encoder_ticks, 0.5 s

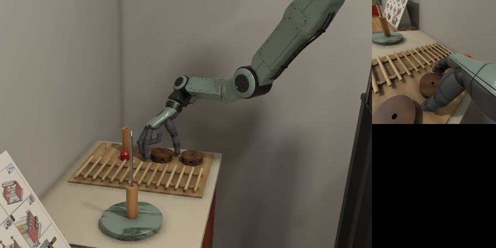R joints 40 30 49 42 -87 -68, 563 -208 33, -20 34 -92, 86 50 0, 98, tips 19 -2 149, 31 114 150, 8 114 150, -13 48 80. Torso joints 755. Camera 246 1213 712, 15 -92 -36, -98 -17 3
2505,2389,2607,2530,1053,1277,98,19,-2,149,31,114,150,8,114,150,-13,48,80,755

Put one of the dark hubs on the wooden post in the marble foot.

2505,2389,2608,2530,1053,1277,79,19,8,149,31,106,150,8,105,150,-13,48,80,755
